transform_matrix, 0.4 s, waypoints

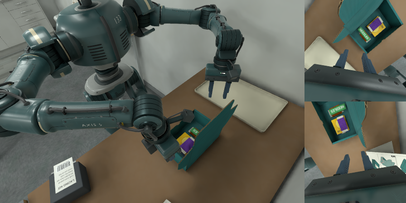R 548 -102 1007, 7 14 -99, 99 -12 5, 36. L 515 209 998, 13 -13 -98, -82 -57 -4, 42. Base. Camera 703 -227 1459, -56 37 -74, 64 76 -11
right matrix: 0.116 0.991 0.068 0.548 0.983 -0.124 0.138 -0.102 0.146 0.051 -0.988 1.007; gripper: 0.036
left matrix: 0.554 -0.822 0.131 0.515 -0.813 -0.568 -0.128 0.209 0.180 -0.036 -0.983 0.998; gripper: 0.042
base: 0.000 0.000 0.000

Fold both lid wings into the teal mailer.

right matrix: 0.033 0.998 0.059 0.568 0.990 -0.040 0.132 -0.091 0.134 0.054 -0.989 1.012
left matrix: 0.100 -0.993 0.064 0.562 -0.984 -0.109 -0.141 0.229 0.147 -0.049 -0.988 1.016; gripper: 0.034
